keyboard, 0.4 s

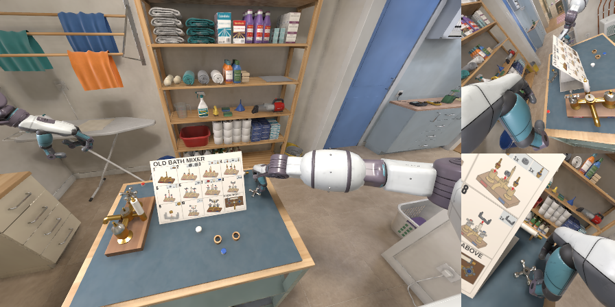R 149 626 571, 0 100 -1, -21 1 98, 15, tips 24 33 133, 25 84 135, 9 54 93. L -618 364 493, -1 100 -1, -79 -1 -61, 28, tips 24 -25 134, 25 -92 135, 9 -54 93. Base. Camera 707, 0 59 81, 100 0 0

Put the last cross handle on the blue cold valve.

R> f30 s1 e1 x1
